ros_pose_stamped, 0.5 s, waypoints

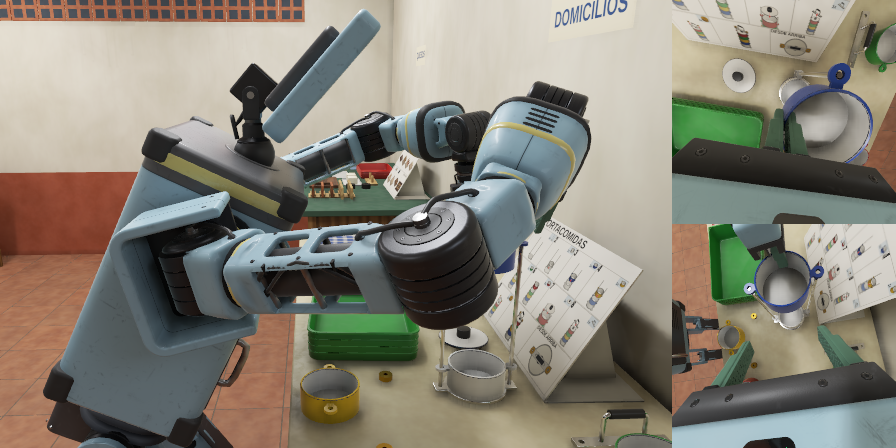R 514 -140 368, 0 53 -85, 100 0 0, 90. L 535 37 292, 14 -2 -99, -12 -99 0, 4. Base. Camera 189 -928 580, 7 97 -25, 100 -7 0
right_pose: {position: {x: 0.5140, y: -0.1398, z: 0.3677}, orientation: {x: -0.679, y: -0.681, z: -0.194, w: 0.196}}
right_gripper: {position: 0.0898}
left_pose: {position: {x: 0.5346, y: 0.0373, z: 0.2922}, orientation: {x: 0.996, y: -0.060, z: 0.072, w: 0.006}}
left_gripper: {position: 0.0043}
base: {forward: 0.0000, left: 0.0000, turn_left: 0.000}

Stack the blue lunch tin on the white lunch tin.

right_pose: {position: {x: 0.5140, y: -0.1398, z: 0.3677}, orientation: {x: -0.680, y: -0.681, z: -0.189, w: 0.195}}
left_pose: {position: {x: 0.5341, y: 0.0376, z: 0.2828}, orientation: {x: 0.996, y: -0.061, z: 0.072, w: 0.007}}
left_gripper: {position: 0.0002}
base: {forward: -0.0003, left: 0.0000, turn_left: 0.000}
